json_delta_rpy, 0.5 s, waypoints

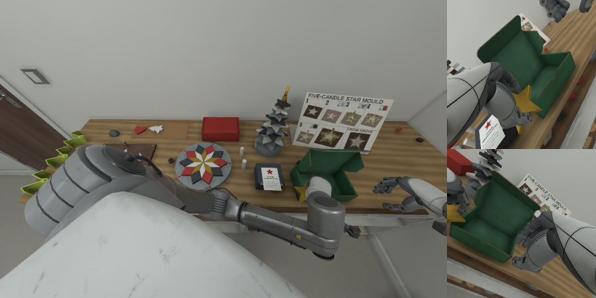R 576 -282 206, 12 8 -99, 84 53 14, 29, tips 15 28 134, 24 74 136, 6 74 135, -12 74 131. L 502 -104 129, 23 3 -97, -97 -8 -24, 29, tips 13 -18 134, 15 -79 135, 7 -48 68, -11 -47 60. Base. Head 36 51. Camera 115 41 696, 51 37 -78, 59 -81 0

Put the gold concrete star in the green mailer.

{"right": {"position": {"x": 0.5, "y": 0.4, "z": -0.4}, "grip": 0.29, "thumb": {"thumb_x": -0.4, "thumb_y": 0.0, "thumb_z": 0.0}, "index": {"index_x": 0.1, "index_y": 0.4, "index_z": 0.0}}, "left": {"position": {"x": 92.3, "y": -67.4, "z": -11.2}, "rotation": {"roll": -1.0, "pitch": 4.3, "yaw": -0.5}, "grip": 0.14, "thumb": {"thumb_x": 3.0, "thumb_y": -29.0, "thumb_z": -7.0}, "index": {"index_x": 4.4, "index_y": 27.8, "index_z": -7.8}, "middle": {"middle_x": 0.0, "middle_y": 0.5, "middle_z": 0.4}, "ring": {"ring_x": 0.0, "ring_y": 0.6, "ring_z": 0.1}}, "head": {"pan": 0.0, "tilt": -0.1}}
